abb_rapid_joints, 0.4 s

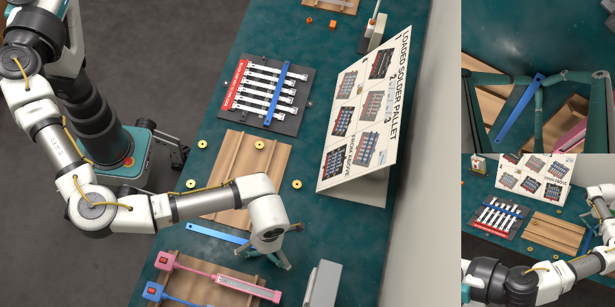R joints 82 53 -84 77 83 -84 121, 664 -441 -21, 0 0 -100, -13 -99 0, 18, tips 0 -18 166, 11 8 166, -11 8 166. Torso joints 283. Base. Camera 674 -793 1253, -10 45 -89, 99 15 -4
MoveAbsJ [82.1,53.0,-83.7,76.9,83.2,-84.0,121.4], vmax, fine, tool0;
g_MoveTo 17.9;
Set_thumb [0.0,-18.2,166.0];
Set_index [11.1,8.4,165.8];
Set_middle [-11.3,8.1,166.1];
Set_torso [283.2];
Set_base [0.0,0.0,0.0];

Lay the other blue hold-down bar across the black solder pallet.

MoveAbsJ [82.0,53.3,-83.5,76.3,83.2,-84.0,121.7], vmax, fine, tool0;
g_MoveTo 1.8;
Set_thumb [0.0,-10.2,162.4];
Set_index [7.1,3.3,162.5];
Set_middle [-7.4,3.9,162.6];
Set_base [0.0,0.1,0.0];
